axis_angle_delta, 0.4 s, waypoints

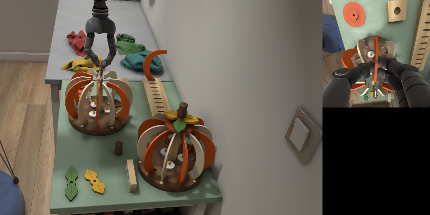R 645 -1 211, 4 -17 -98, 99 -12 6, 0, tips 0 -12 176, 15 10 178, -15 10 178. Base. Camera 580 -1170 830, 23 79 -57, 97 -19 13

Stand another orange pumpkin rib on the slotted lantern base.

position: -0.1 -0.1 -0.6; rotation: -0.24 0.04 0.97 1.6; thumb: 0.0 2.4 -1.3; index: 0.0 -1.9 -0.9; middle: 0.0 -1.9 -0.9
base: 0.0 0.0 0.0
